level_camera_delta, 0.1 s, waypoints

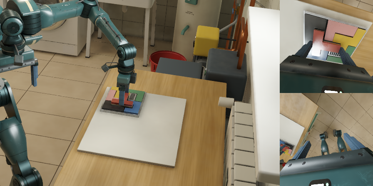R -321 745 1220, 0 100 0, -80 0 -60, 110. L 11 1030 1665, 0 100 0, 18 0 98, 88. Base. Camera 1083, 4 52 85, 100 -8 0

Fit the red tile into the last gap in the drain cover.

R500500500 L500502500500499500491 B500500500
